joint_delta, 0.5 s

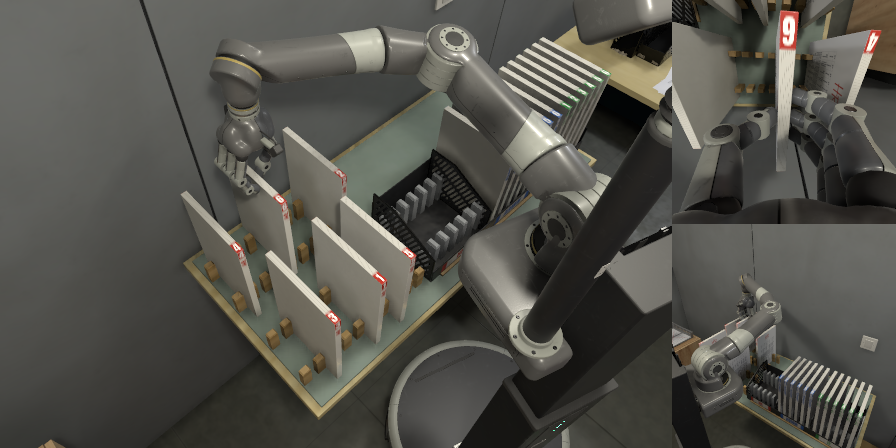R joints -4 77 94 78 -114 114 -61, 509 470 364, -2 7 -100, -30 95 7, 10, tips 0 -19 175, 30 15 178, 0 15 178, -30 15 178. Torso joints 977. Base. Camera -269 612 1261, 53 -23 -82, -42 -91 -2

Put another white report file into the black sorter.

R521411528450542579408490t500520491i500489496m500489496r500490496 B500500500
